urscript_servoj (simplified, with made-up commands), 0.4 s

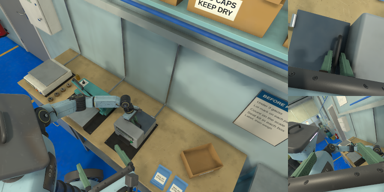R joints 84 23 -27 89 -41 83 -15, 342 -59 1520, -45 88 -13, 88 42 -21, 110. L joints 26 44 -24 76 -116 72 -41, 501 386 879, 26 -28 -92, -71 -71 2, 20. Torso joints 402. Camera 427 -250 2078, 12 58 -81, 99 -15 3
right: servoj([1.4593, 0.4072, -0.4736, 1.5546, -0.7133, 1.4473, -0.2591])
right: rq_move(0)
left: servoj([0.4523, 0.7737, -0.4217, 1.3195, -2.0190, 1.2502, -0.7193])
left: rq_move(209)
set_torso([0.402])

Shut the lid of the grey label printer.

right: servoj([1.4585, 0.4081, -0.4731, 1.5566, -0.7132, 1.4466, -0.2587])
left: servoj([0.4462, 0.8022, -0.4116, 1.3618, -2.0042, 1.2726, -0.6995])
